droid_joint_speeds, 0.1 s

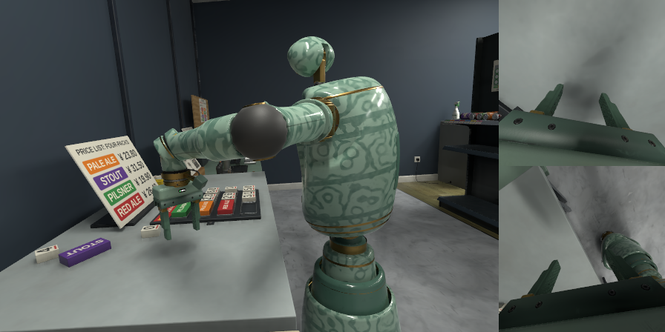R joints 70 78 -48 120 138 -130 -9, 398 -389 999, 0 0 -100, -99 -11 0, 85. L joints 101 86 -99 118 117 -100 32, 390 425 916, 1 0 -100, 51 86 0, 68. Torso joints 285. Base. Camera -12 987 1188, 34 -92 -18, -94 -34 -7

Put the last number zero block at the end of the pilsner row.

[-0.02, 0.02, 0.01, -0.01, -0.02, 0.03, -0.04, 0.23, 0.01, 0.00, 0.00, 0.02, 0.00, -0.02, 0.03, 0.38, 0.000, -0.042, 0.196, -0.59]
